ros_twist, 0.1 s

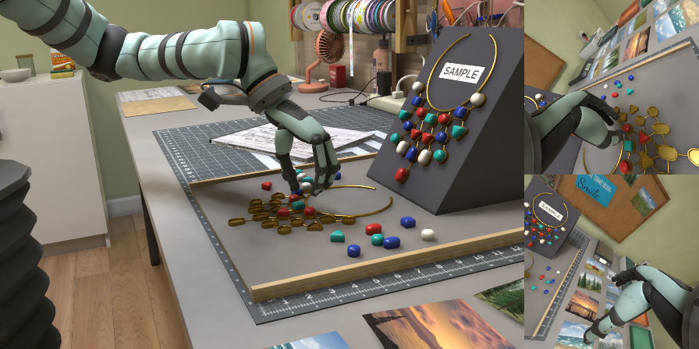R 464 56 325, 0 0 -100, 100 0 0, 81, tips 13 -10 103, 18 89 104, 3 90 105. L 461 274 56, 0 0 -100, -90 43 0, 19, tips 12 -24 104, 18 -55 106, 3 -55 105. Camera 485 -395 286, -11 95 -30, 99 10 -7

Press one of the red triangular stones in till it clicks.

right_twist: {linear: {x: 0.000, y: 0.000, z: 0.000}, angular: {x: 0.00, y: 0.00, z: 0.00}}
right_gripper: {position: 0.081}
right_thumb: {thumb_x: 0.000, thumb_y: 0.000, thumb_z: 0.000}
right_index: {index_x: 0.000, index_y: 0.000, index_z: 0.000}
right_middle: {middle_x: 0.000, middle_y: 0.000, middle_z: 0.000}
left_twist: {linear: {x: 0.010, y: 0.001, z: -0.007}, angular: {x: 0.01, y: -0.02, z: 0.05}}
left_gripper: {position: 0.020}
left_thumb: {thumb_x: 0.000, thumb_y: 0.000, thumb_z: 0.000}
left_index: {index_x: 0.000, index_y: 0.000, index_z: 0.000}
left_middle: {middle_x: 0.000, middle_y: 0.000, middle_z: 0.000}
